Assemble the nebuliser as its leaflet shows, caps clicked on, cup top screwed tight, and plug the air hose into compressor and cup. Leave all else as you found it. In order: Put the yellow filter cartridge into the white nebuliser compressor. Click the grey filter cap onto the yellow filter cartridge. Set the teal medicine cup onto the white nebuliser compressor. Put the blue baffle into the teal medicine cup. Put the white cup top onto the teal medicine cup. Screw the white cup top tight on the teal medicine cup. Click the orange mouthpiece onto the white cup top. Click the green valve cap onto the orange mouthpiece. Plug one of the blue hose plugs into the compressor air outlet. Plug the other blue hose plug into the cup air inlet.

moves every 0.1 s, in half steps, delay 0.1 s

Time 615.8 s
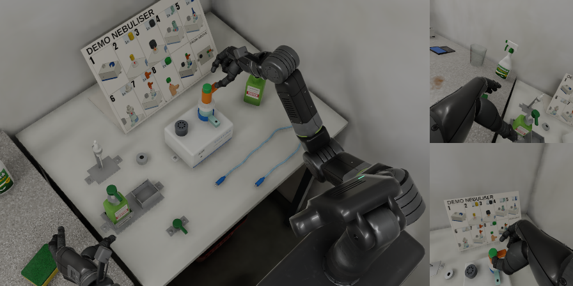C558 R511764465442581488480500598023t515520624i515573625m506543574r490541565l478539558e585785414 L438772353509557581599500489096t515512623i521394624m504394625r487393622l472396602e486796257

B489522478
B483534465
B481538462
B484533467
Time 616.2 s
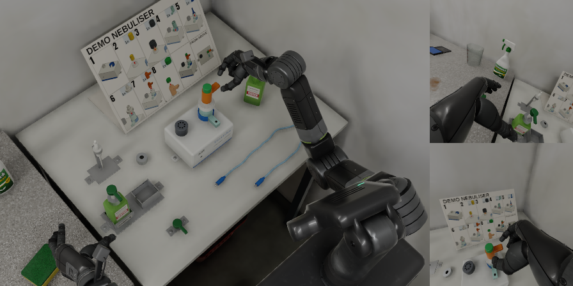C558 R517765461441581491486501599023t515520624i515573625m506543574r490541566l478539559e587785405 L438772353513558581599500484096t515512623i521394624m504394625r487393622l472396602e480796253

R499500502 B490520481
hold
hold
hold
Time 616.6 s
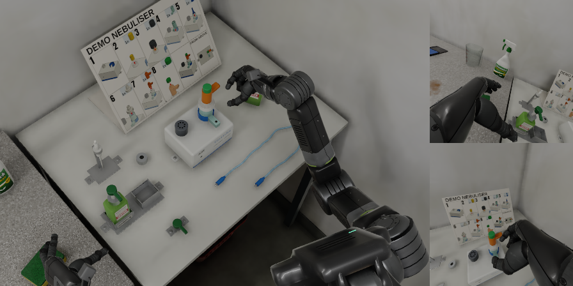C558 R521763450441581496492499600023t515520624i516573625m506543574r490541566l478539559e589785393 L435772347519557580597500477096t515512623i521394624m504394625r487393622l472396602e472796249

hold
hold
hold
hold
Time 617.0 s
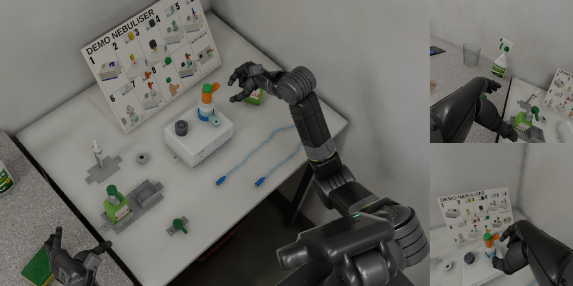C558 R522764454441581495492500600023t515520624i516573625m506543574r490541566l478539559e589785394 L436772351518558580597500478096t515512623i521394624m504394625r487393622l472396602e473796249

hold
hold
hold
Rt499496502i499506502
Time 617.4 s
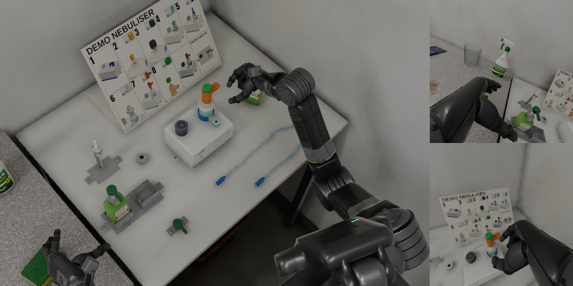C558 R522764453441581495492500600023t515520624i516573625m506543574r490541566l478539559e589785394 L436772350518557580597500477096t515512623i521394624m504394625r487393622l472396602e473796249

Rt499485502i499518502
Rt500475500i500523500
Rt501473498i501524497
Ri501516497
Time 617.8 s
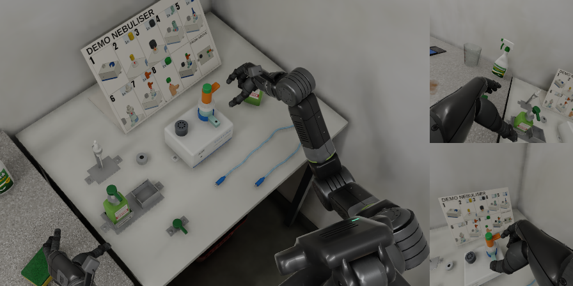C558 R522764453441581495492500600045t514506626i515590627m506543574r490541566l478539559e589785394 L436772350518557580597500477096t515512623i521394624m504394625r487393622l472396602e472796249

Rt500491498i500508498
hold
hold
R501498498
R497496492503494499500
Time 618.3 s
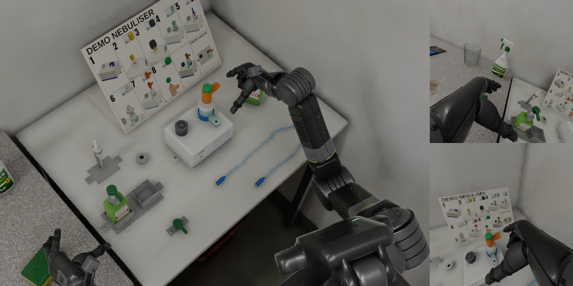C558 R522764453441581495492500600071t515488623i515605624m506543574r490541566l478539559e589785394 L436772350518557580597500477096t515512623i521394624m504394625r487393622l472396602e473796249

R488494480508480495500e526492510
R480496464514466491500e551482522
R478504446518452488500e573474528
R481518428515442484500e582468527
